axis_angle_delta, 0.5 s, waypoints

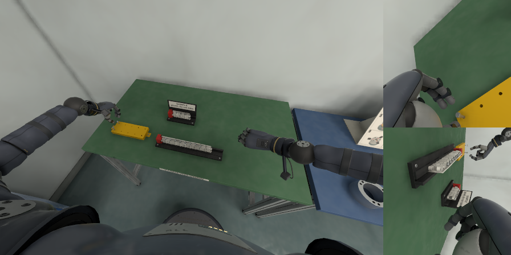R 493 -201 111, 76 6 -64, -7 100 0, 25, tips 15 19 124, 15 74 125, 7 44 74, -10 40 66, -22 39 59. L 562 475 69, 2 4 -100, -99 12 -2, 26, tips 15 -27 124, 23 -67 125, 6 -68 125, -10 -40 66, -21 -39 59. Base. Head 7 54. Camera 123 9 651, 59 7 -81, 12 -99 0

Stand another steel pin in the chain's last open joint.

right position: 0.0 0.0 0.0; thumb: 0.0 0.0 0.0; index: 0.0 0.1 0.0; middle: 0.0 0.0 -0.1; ring: 0.0 0.0 -0.1; little: 0.0 0.0 0.0
left position: 0.1 0.0 -0.8; rotation: 0.84 -0.39 0.37 0.2; gripper: 2.2; thumb: 0.0 -0.3 0.0; index: 0.0 0.3 0.0; middle: 0.0 0.4 0.0; ring: 0.0 0.0 -0.1; little: 0.0 0.0 0.0
base: 0.0 0.0 0.0
